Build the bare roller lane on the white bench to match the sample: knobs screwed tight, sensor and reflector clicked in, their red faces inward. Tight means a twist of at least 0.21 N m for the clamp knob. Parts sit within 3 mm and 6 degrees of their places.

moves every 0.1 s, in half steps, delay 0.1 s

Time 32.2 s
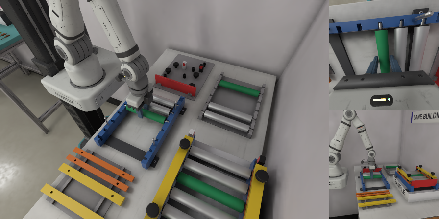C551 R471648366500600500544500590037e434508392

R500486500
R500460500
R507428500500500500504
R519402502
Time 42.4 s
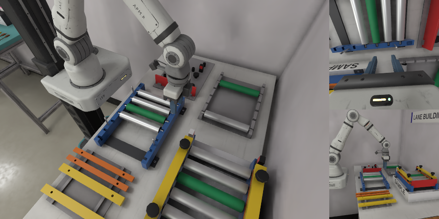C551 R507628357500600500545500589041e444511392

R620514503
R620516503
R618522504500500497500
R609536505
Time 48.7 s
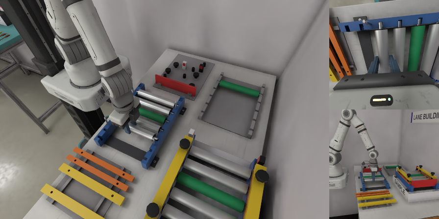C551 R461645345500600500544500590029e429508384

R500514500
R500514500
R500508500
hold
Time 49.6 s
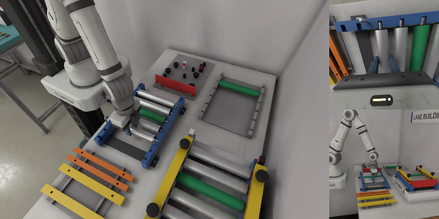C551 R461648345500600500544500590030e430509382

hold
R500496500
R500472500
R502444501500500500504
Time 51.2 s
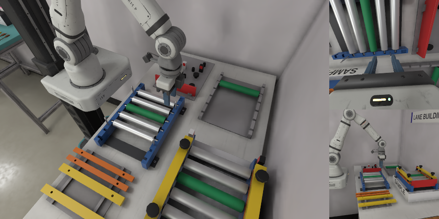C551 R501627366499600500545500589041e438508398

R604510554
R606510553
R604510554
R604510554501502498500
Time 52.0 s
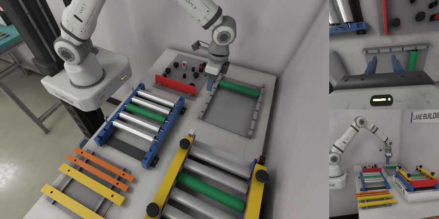C551 R545631389500600500546500589041e469526404

R604510554
R603516553498500499500
R595532550
R583548543
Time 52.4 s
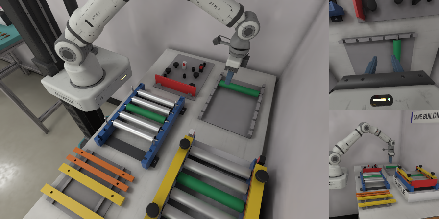C551 R566633400499600500546501589041e482540408

R557556528
R529552515
R509532504
R502512501
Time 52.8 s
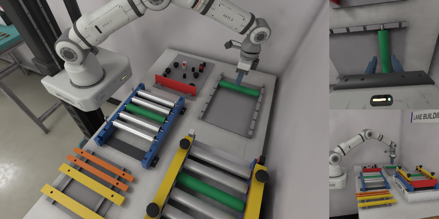C551 R576643405500600500546501589041e490551410

hold
hold
hold
R500510500
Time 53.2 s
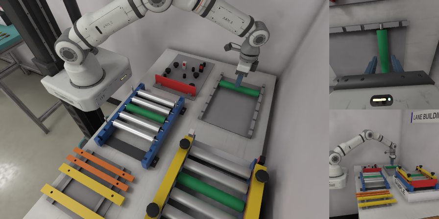C551 R576644405500600500546500589041e490551410

R498520499
R498534499
R500538500
R500532500
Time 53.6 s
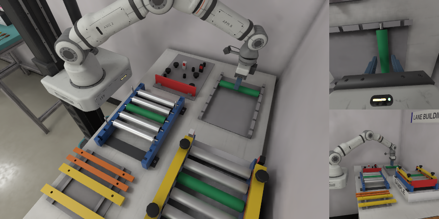C551 R576650405500600500546500589041e491554410

R500520500
hold
hold
hold
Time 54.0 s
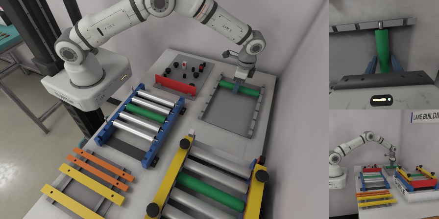C551 R576652405500600500546500589041e491555410

R500500500500502500460
hold
hold
hold
hold
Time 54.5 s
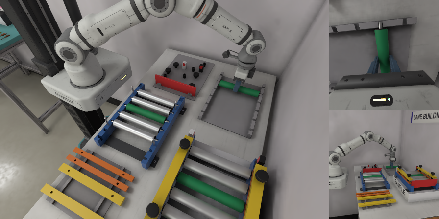C551 R576653405500600500547500588029e492555410

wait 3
R499474502
R497448500
R488414493
R472402484
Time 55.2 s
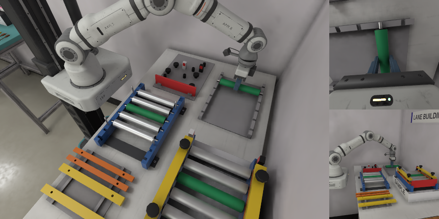C551 R576646405500600500547500588029e489550410

R449410469500498500500
R425432456
R408458445
R402474443
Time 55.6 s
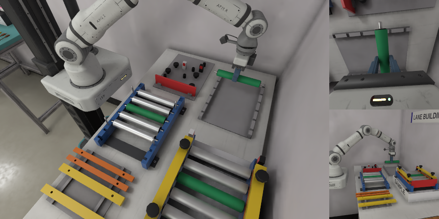C551 R564631398500600500546500589029e477534407

R398486443
R398488443
R399490441
R399488441
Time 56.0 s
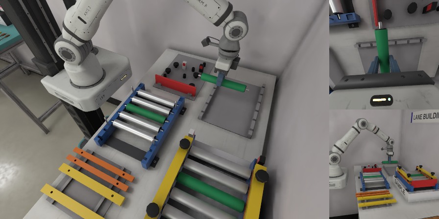C551 R544628386500600500546500589029e463521402

R399490441
R399488441
R399490441
R399488441
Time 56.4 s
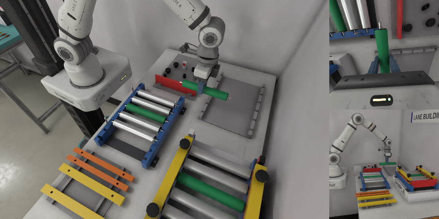C551 R524626374500600500546500589029e450513398

R398490443500498500500
R398488443
R399490441
R399488441
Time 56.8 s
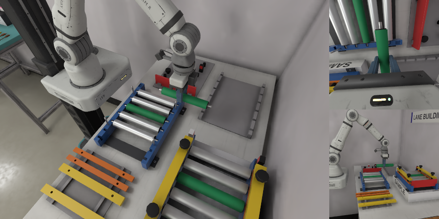C551 R504624363501600500545500589029e437508396

R399490441
R399490441
R400490439
R400490439
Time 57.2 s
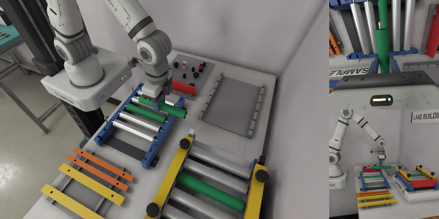C551 R484623351501600500545500589029e426504395

R399492441
R401498442
R410518447
R425542453
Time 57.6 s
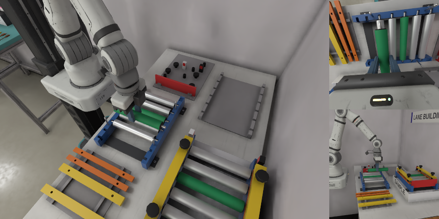C551 R464622339501600500545500589029e419503394

R455574471
R481592485
R497586498
R500564500500498500500
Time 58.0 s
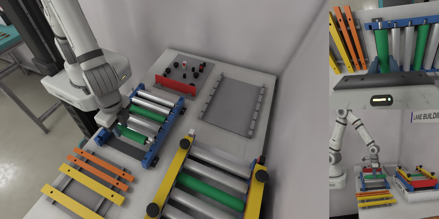C551 R456637334500600500545500589029e424507383

R500534500
R500512500500500500500
hold
hold
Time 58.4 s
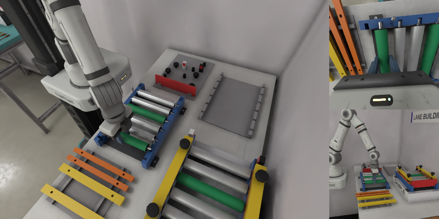C551 R456644334500600500544500590029e426509379

hold
R502504501
R500510503
R500514503
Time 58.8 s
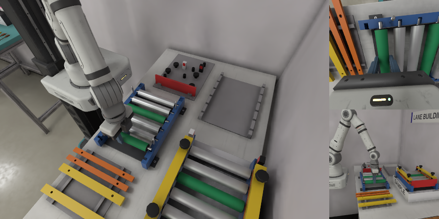C551 R456644334500600500545500589029e426509379

R500514500
R500514500
R500514500
hold
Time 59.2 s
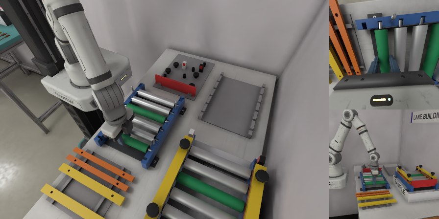C551 R456647334500600500545500589029e427511377

hold
hold
R500502500500500500510
R500502500500500500508
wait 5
